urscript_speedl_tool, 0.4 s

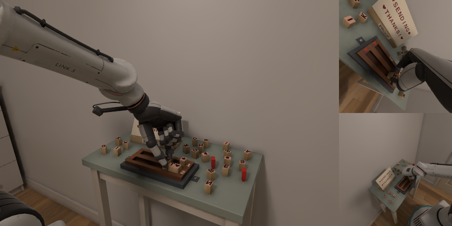R -18 361 597, 29 91 -29, 44 14 89, 6, tips 21 48 176, 22 86 178, 9 64 89, -15 61 80, -31 59 72. Base. Camera 1238, -1 33 94, 100 3 0

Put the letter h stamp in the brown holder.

speedl(in_tool([0.007, -0.013, 0.016, -0.32, -0.02, 0.12]), a=5)
rq_move(255)
set_thumb([0.000, 0.000, 0.000])
set_index([0.000, 0.000, 0.000])
set_middle([0.000, 0.000, 0.000])
set_ring([0.000, 0.000, 0.000])
set_little([0.000, 0.000, 0.000])
set_base([0.000, 0.000, 0.000])
